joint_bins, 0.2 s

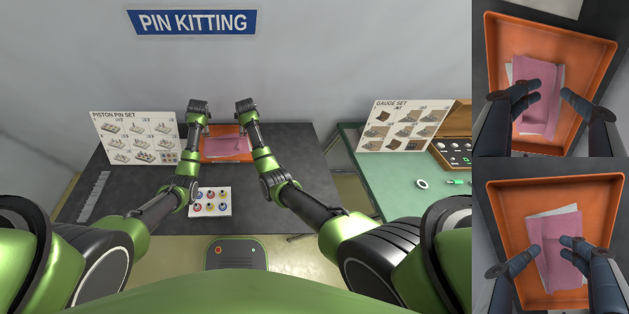R joints -18 37 72 -11 -69 -165, 717 -38 973, 0 0 -100, -100 -5 0, 29, tips 0 -24 146, 12 22 147, -12 22 147. L joints -6 32 79 -9 -72 -167, 714 168 972, 0 0 -100, 99 12 0, 29, tips 0 24 146, 12 -22 147, -12 -22 146. Torso joints 663. Base. Head 0 57. Camera 105 0 1655, 54 0 -84, 0 -100 0

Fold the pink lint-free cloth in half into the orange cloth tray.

126 122 145 128 117 128 107 128 118 128 128 137 128 128 137 128 127 122 144 127 118 127 109 128 137 128 128 118 128 128 118 128 128 128 128 128 128 128
